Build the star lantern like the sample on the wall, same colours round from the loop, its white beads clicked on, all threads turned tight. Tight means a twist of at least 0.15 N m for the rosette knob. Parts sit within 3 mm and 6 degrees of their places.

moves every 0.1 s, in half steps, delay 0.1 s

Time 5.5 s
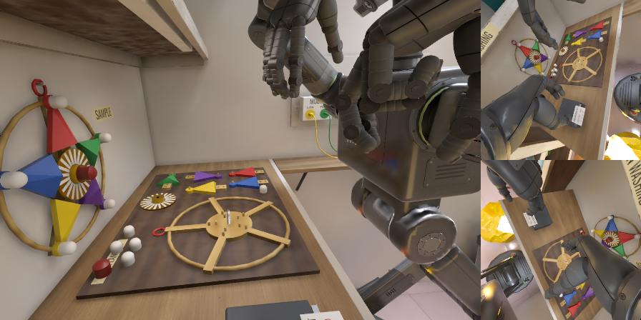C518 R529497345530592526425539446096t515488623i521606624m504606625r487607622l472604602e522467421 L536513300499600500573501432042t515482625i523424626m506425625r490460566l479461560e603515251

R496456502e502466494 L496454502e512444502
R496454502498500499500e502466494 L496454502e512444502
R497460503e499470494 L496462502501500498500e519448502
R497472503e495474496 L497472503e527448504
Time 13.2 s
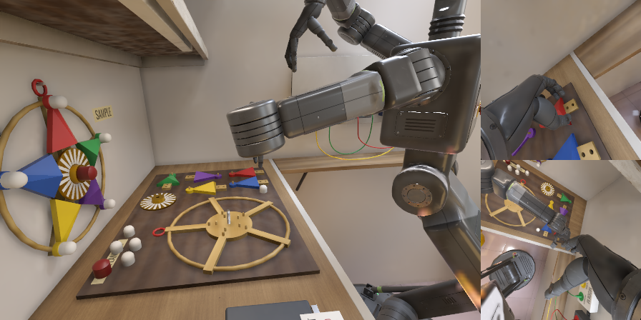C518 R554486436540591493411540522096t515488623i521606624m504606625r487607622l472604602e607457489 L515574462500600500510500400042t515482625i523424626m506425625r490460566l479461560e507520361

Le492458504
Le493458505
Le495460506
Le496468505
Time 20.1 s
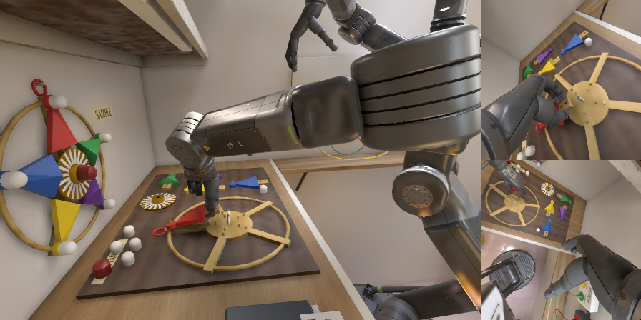C518 R554486435540591493411540523096t515488623i521606624m504606625r487607622l472604602e607457490 L481573374501600501510500401019t515470624i523435626m506437625r490458556l478458551e542505309

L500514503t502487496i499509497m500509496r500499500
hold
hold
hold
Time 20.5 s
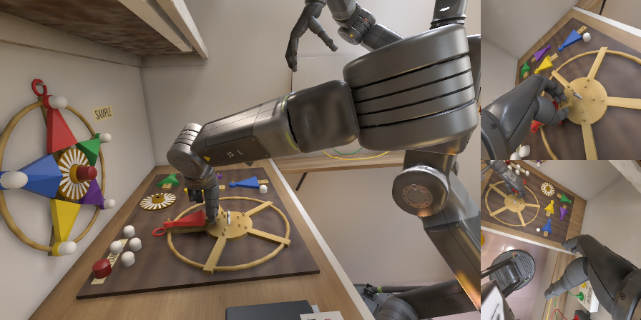C518 R554486435540591493411540523096t515488623i521606624m504606625r487607622l472604602e607457490 L480576374500600500510500401016t516468623i523438625m506436625r490457556l478458551e541505309

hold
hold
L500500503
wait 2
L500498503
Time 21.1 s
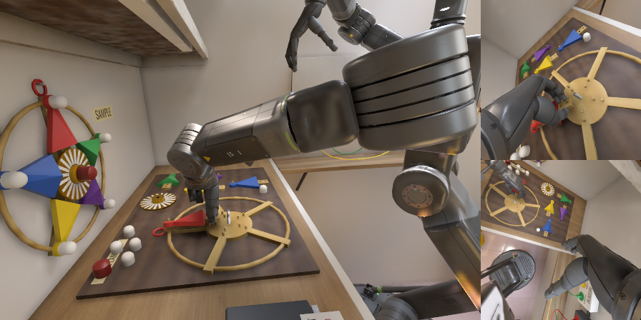C518 R554486435540591493411540523096t515488623i521606624m504606625r487607622l472604602e607457490 L480577374500600500510500401016t516468624i523439625m506436625r490457556l478458551e540505309

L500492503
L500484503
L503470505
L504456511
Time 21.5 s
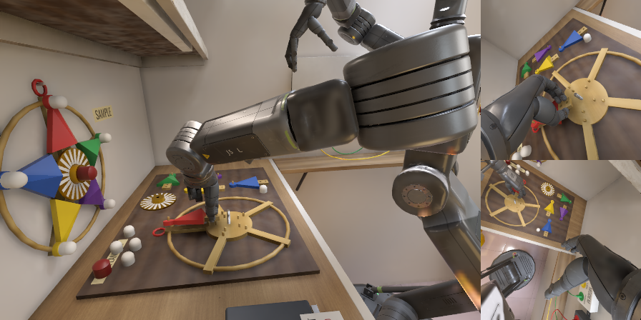C518 R554486435540591493411540523096t515488623i521606624m504606625r487607622l472604602e607457490 L480575374501600500510500401016t516468624i523439625m506436625r490457556l478458551e541504309

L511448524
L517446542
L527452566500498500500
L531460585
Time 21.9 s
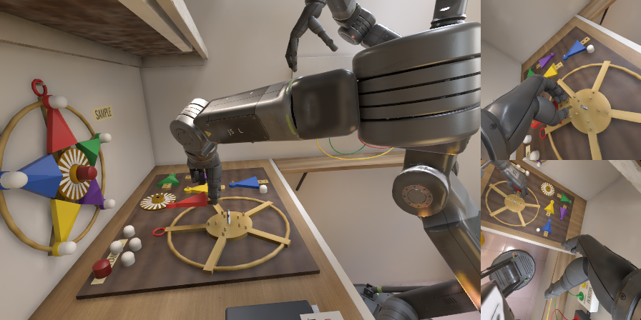C518 R554486435540591493411540523096t515488623i521606624m504606625r487607622l472604602e607457490 L483565380500600500510500401016t516468624i523439625m506436625r490457556l478458551e542504309

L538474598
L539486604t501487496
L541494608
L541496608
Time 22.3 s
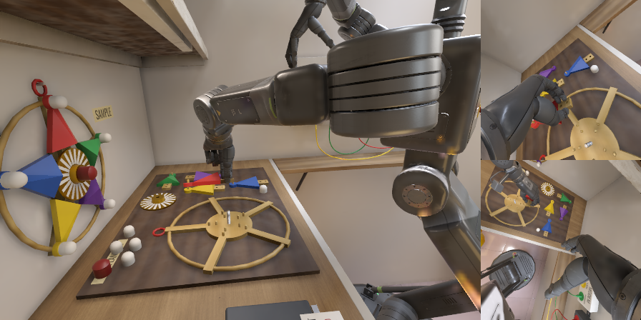C518 R554486435540591493411540523096t515488623i521606624m504606625r487607622l472604602e607457490 L490561399500600500511500401016t515468624i523439625m506436625r490457556l478458551e536503313

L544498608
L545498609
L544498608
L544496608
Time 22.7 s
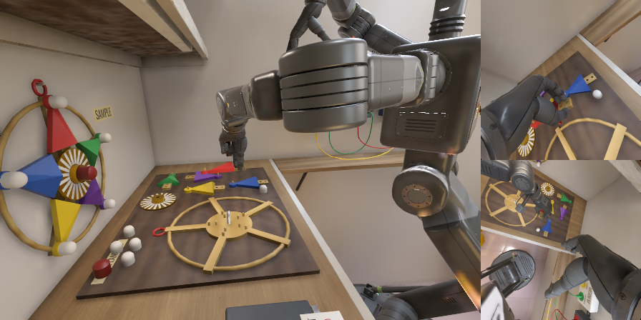C518 R554486435540591493411540523096t515488623i521606624m504606625r487607622l472604602e607457490 L498561421500600500511500401016t515468624i523439625m506436625r490457556l478458551e525503322

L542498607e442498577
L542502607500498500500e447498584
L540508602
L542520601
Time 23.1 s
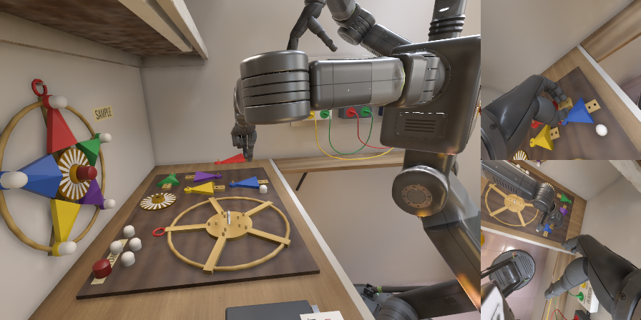C518 R554486436540591493411540523096t515488623i521606624m504606625r487607622l472604602e607457489 L507561442500600500511500401016t515468624i523439625m506436625r490457556l478458551e514504339

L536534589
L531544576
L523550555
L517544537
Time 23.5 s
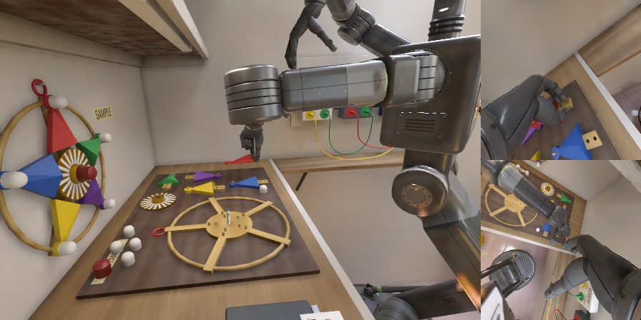C518 R554486436540591493411540522096t515488623i521606624m504606625r487607622l472604602e607457489 L513569459501600500511500401016t515468624i523439625m506436625r490457556l478458551e507507357

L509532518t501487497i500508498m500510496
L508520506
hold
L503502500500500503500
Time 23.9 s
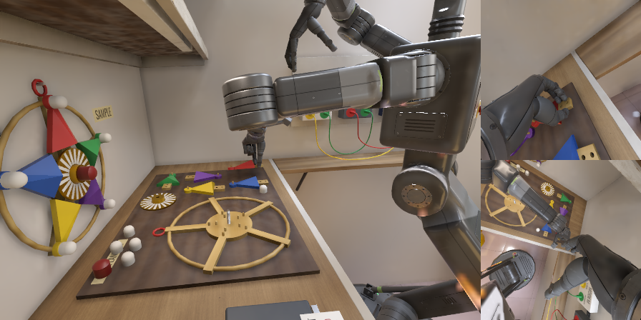C518 R554486436540591493411540523096t515488623i521606624m504606625r487607622l472604602e607457489 L515575463501600500512500401016t515469624i524440625m506436625r490457556l478458551e505510363

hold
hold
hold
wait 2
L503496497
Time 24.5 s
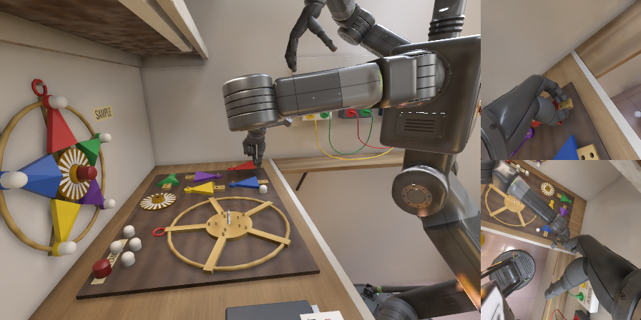C518 R554486436540591493411540522096t515488623i521606624m504606625r487607622l472604602e607457489 L515575463500600500511500401016t515469624i524440625m506436625r490457556l478458551e505511363

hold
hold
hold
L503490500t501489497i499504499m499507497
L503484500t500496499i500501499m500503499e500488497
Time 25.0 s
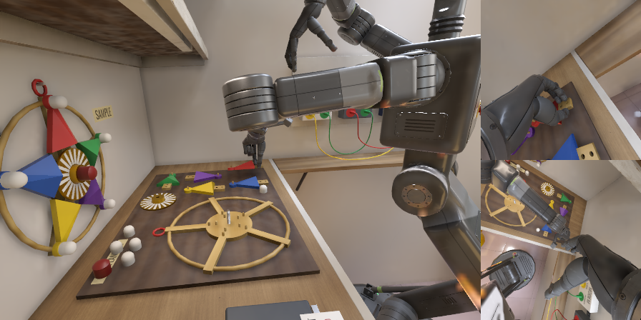C518 R554486436540591493411540523096t515488623i521606624m504606625r487607622l472604602e607457489 L515575462500600500511500401016t515469624i524440625m506436625r490457556l478458551e506510363

L503472500t500501500i500499500m500499500e500482497
L504466501t500502500i500499500m500499500
L503468500t500502500i500498500m500498500
L503476500t500503500i500497500m500497500
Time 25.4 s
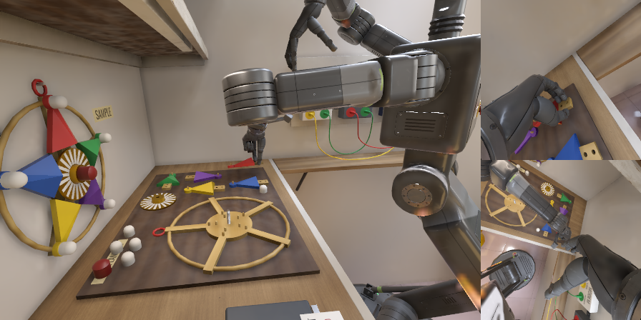C518 R554486436540591493411540522096t515488623i521606624m504606625r487607622l472604602e607457489 L515571462500600500512500401018t515470624i524438625m506436626r490457556l478458551e505508362

Lt500508500i500491500m500492500r500500503l500501501
Li500491500r500501504l500502505
Lm500496500r500502507l500501504
Lr500501504l501501506
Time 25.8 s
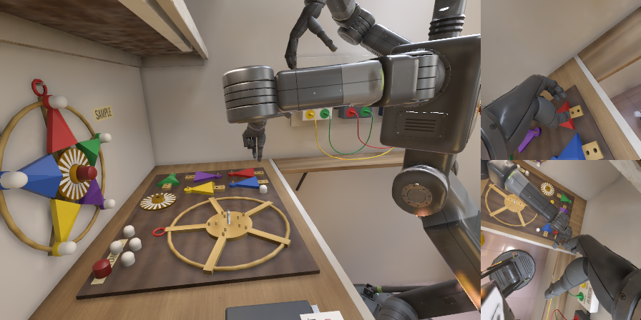C518 R554486436540591493411540523096t515488623i521606624m504606625r487607622l472604602e607457489 L515568462500600500511500401032t515477624i524431625m506429626r490457558l478460552e505507362

Lr500500503
L503500500500502500500t500496500m500502499r500501504l501501504
L503502497500506500500t501491499i499503500m500504499r500501502l500500501
L502506494500510500500t500498500i499500500m500501500r500501502l500500501
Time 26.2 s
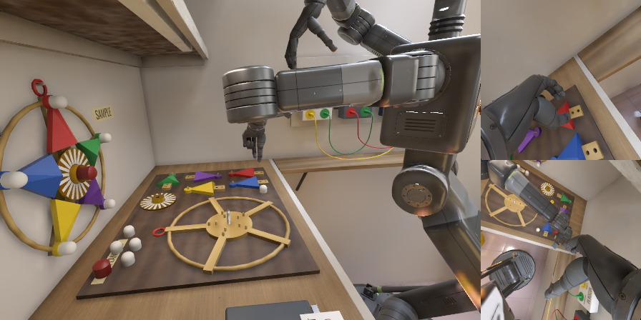C518 R554486436540591493411540522096t515488623i521606624m504606625r487607622l472604602e607457489 L515568462500600500511500401035t515478624i524428625m506428625r490459564l479461558e505507362

L502512491500514500500t500502500i500501500
L505516491500518500500m500499500
L505516491500518500500
L502514494500512500500
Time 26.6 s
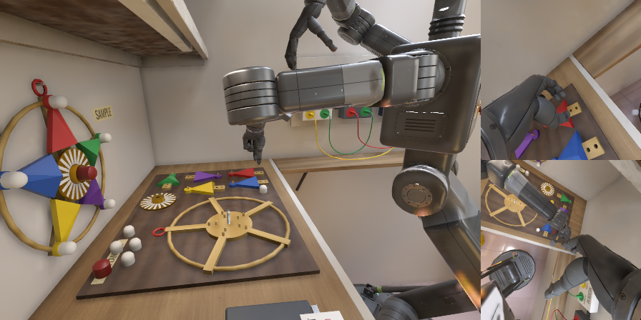C518 R554486436540591493411540523096t515488623i521606624m504606625r487607622l472604602e607457489 L515571461500600500502500400031t515476624i524429625m506429625r490460566l479461559e506508361

L503512497500506500500
L504508498
L503502500500502500500
hold
